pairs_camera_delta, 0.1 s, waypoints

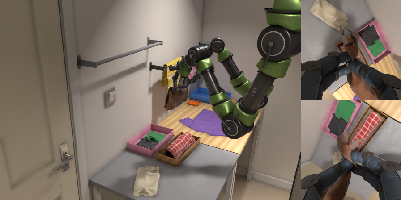R 209 -107 1522, -26 83 49, 96 19 20, 0, tips 0 -6 143, 12 6 145, -12 7 146. L 128 -56 1393, -26 83 49, -36 -56 75, 0, tips 0 5 143, 12 -6 145, -12 -6 145. Base. Camera 951, 1 -93 -37

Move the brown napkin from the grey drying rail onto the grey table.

R: position x=+12 y=+47 z=-4 rotation rx=-0.8 ry=+1.6 rz=+0.8 thumb thumb_x=+0 thumb_y=+7 thumb_z=-3 index index_x=+0 index_y=-5 index_z=-2 middle middle_x=+0 middle_y=-7 middle_z=-3 | L: position x=+12 y=+47 z=-5 rotation rx=-0.1 ry=+0.0 rz=+0.0 thumb thumb_x=+0 thumb_y=-19 thumb_z=-11 index index_x=+0 index_y=+16 index_z=-8 middle middle_x=+0 middle_y=+15 middle_z=-8
